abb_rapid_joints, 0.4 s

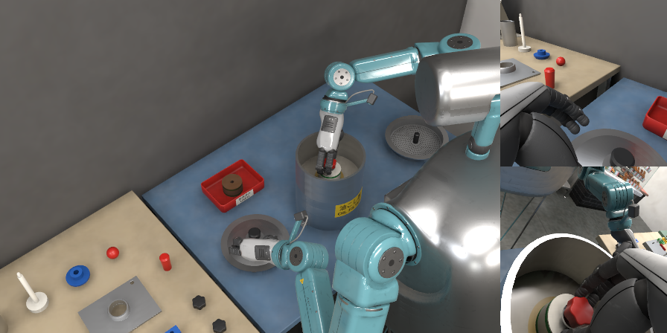R joints 91 19 -92 81 118 -68 -67, 442 3 174, -2 -1 -100, -53 85 0, 38, tips 15 20 124, 21 73 125, 4 73 125. L joints -16 26 -13 136 -22 -66 108, 411 263 92, 62 -34 -71, -49 -87 0, 65, tips 15 -7 124, 21 -86 125, 4 -86 125. Torso joints 296. Base. Camera -305 686 1283, 58 -34 -74, -57 -82 -6
T_ROB_R: MoveAbsJ [90.6,18.6,-92.1,80.9,118.5,-68.3,-67.3], vmax, fine, tool0;
T_ROB_R: g_MoveTo 37.9;
T_ROB_R: Set_thumb [14.5,20.2,124.4];
T_ROB_R: Set_index [20.8,73.0,125.5];
T_ROB_R: Set_middle [3.7,73.2,125.3];
T_ROB_L: MoveAbsJ [-16.1,25.7,-12.7,136.4,-22.1,-65.9,107.8], vmax, fine, tool0;
T_ROB_L: g_MoveTo 64.5;
T_ROB_L: Set_thumb [14.8,-6.7,124.4];
T_ROB_L: Set_index [21.4,-85.9,125.4];
T_ROB_L: Set_middle [4.1,-86.5,125.3];
Set_torso [296.2];
Set_base [0.0,0.0,0.0];

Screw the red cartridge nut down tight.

T_ROB_R: MoveAbsJ [91.2,-1.7,-92.4,53.8,118.4,-102.3,-115.8], vmax, fine, tool0;
T_ROB_R: Set_index [20.8,72.8,125.5];
T_ROB_R: Set_middle [3.7,72.9,125.3];
T_ROB_L: MoveAbsJ [-16.2,25.8,-12.6,136.6,-22.1,-66.0,107.7], vmax, fine, tool0;
T_ROB_L: g_MoveTo 64.3;
T_ROB_L: Set_thumb [14.8,-6.4,124.4];
T_ROB_L: Set_middle [3.9,-87.1,125.3];
Set_torso [295.2];
